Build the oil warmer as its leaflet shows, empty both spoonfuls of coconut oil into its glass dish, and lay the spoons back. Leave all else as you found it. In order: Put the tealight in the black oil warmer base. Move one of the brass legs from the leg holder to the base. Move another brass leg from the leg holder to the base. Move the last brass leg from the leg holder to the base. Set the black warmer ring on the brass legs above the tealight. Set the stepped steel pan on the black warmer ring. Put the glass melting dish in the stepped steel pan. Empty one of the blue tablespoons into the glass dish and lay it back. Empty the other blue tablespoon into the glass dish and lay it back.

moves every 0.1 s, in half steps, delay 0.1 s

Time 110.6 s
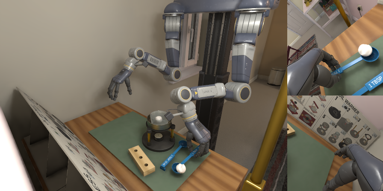C524 R470590453497600496427495432094t515491624i521598626m504603625r488603622l472603603e544580510 L549621381494600507431491572011t515467624i524441626m506441625r490459557l479459552e605577428

L501422502501502502500i497513495r499499499
L500426503501506502500
L495440504498510501500e481498505
L493446504497512500500e466506537
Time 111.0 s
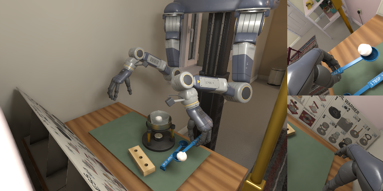C524 R470590453497600496427495432094t515491624i521598626m504603625r488603622l472603603e544580510 L549607381493599508433490573011t515467624i524441626m506441625r490458556l478458551e604576424

L495450507499514498500e459508550
L492452512499532498500e478506536
L484454516497552500500
L479464515496560501500
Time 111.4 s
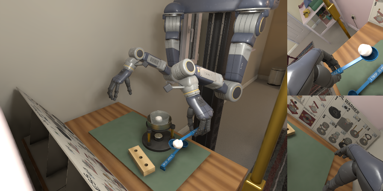C524 R469590453497600496427495432094t515491624i521598626m504603625r488603622l472603603e544580510 L547596383495600508445491583011t515467624i524441626m506441625r489458556l478458551e598577432

L479478515496562501500
L479486518497562503500
L477486519497562503500
L479486518496562501500
